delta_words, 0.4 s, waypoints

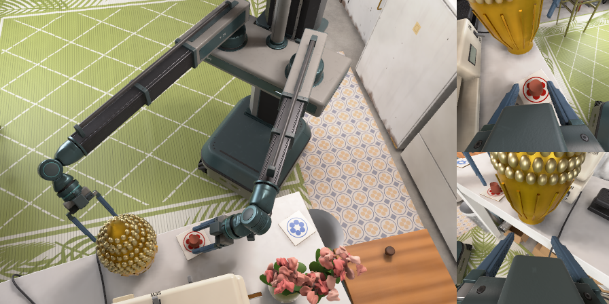R -364 1112 376, 57 64 -51, -66 -1 -75, 80. L -79 1125 343, -71 70 -2, -3 0 100, 59. Camera 1170, 1 86 51, 100 -2 0

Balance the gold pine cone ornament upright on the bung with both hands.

R right 18 near 22 tipaway 0 L left 56 up 24 near 37 ccw 1 tipleft 8 open 21
